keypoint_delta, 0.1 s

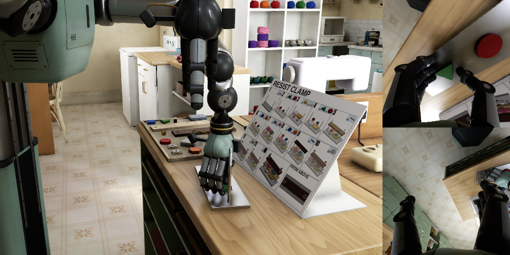R 12 119 623, 0 100 0, 5 0 100, 126, tips 0 -75 145, 23 74 147, 0 74 147, -23 74 147. L 77 431 921, 0 100 0, 54 0 84, 40, tips 0 29 145, 23 -27 146, 0 -29 147, -23 -28 147. Base. Camera 461, 0 28 96, 100 0 0

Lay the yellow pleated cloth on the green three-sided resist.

Rt500500500i500500500m500500500r500500500 L500496500502500504498500496t500502500i500498500m500499500r500499500 B500500500
